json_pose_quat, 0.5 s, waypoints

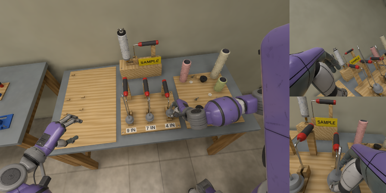R 491 -94 119, 33 35 -88, 74 -68 0, 20, tips 15 21 124, 15 68 126, 6 44 67, -10 42 59. L 550 335 312, 27 -53 -81, -58 58 -57, 51, tips 15 -14 124, 24 -80 125, 6 -79 125, -10 -40 66. Base. Camera 212 189 861, 49 -24 -84, -51 -86 -6
{"right": {"position": [0.491, -0.094, 0.119], "rotation": [0.098, -0.887, -0.389, -0.228], "gripper": 0.020, "thumb": [0.015, 0.021, 0.124], "index": [0.015, 0.068, 0.126], "middle": [0.006, 0.044, 0.067], "ring": [-0.010, 0.042, 0.059]}, "left": {"position": [0.550, 0.335, 0.312], "rotation": [0.036, -0.337, 0.889, -0.309], "gripper": 0.051, "thumb": [0.015, -0.014, 0.124], "index": [0.024, -0.080, 0.125], "middle": [0.006, -0.079, 0.125], "ring": [-0.010, -0.040, 0.066]}, "base": [0.000, 0.000, 0.000]}

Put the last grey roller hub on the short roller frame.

{"right": {"position": [0.490, -0.093, 0.097], "rotation": [0.092, -0.896, -0.369, -0.228], "gripper": 0.006, "thumb": [0.015, 0.027, 0.123], "index": [0.016, 0.063, 0.125], "middle": [0.006, 0.045, 0.066]}, "left": {"position": [0.550, 0.334, 0.312], "rotation": [0.036, -0.337, 0.889, -0.310]}}
